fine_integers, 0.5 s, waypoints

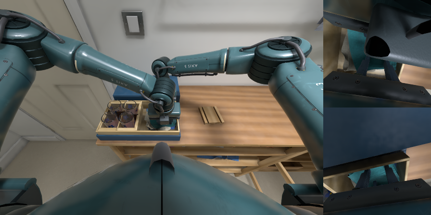R 439 -8 30, -21 -3 -98, 0 -100 3, 39. L 378 -13 35, 21 -4 -98, 0 -100 4, 39. Base. Head 0 48. Camera 108 0 428, 67 0 -74, 0 -100 0
43896,-751,3044,30915,-52,-3274,3912,37791,-1316,3514,30799,3,3239,3945,0,0,0,16,8388

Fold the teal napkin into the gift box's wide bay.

43867,-1358,2839,30900,-50,-3409,4512,37841,-1890,3377,30885,-11,3247,4545,-1,3,1,16,8379
